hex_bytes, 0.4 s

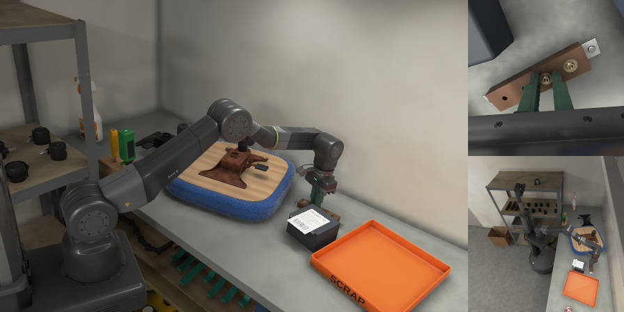R 355 744 1082, 0 100 0, -44 0 90, 15. Base. Camera 1711, 4 47 88, 100 -9 0

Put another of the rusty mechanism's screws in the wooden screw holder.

80180879B800800800DBF800800800
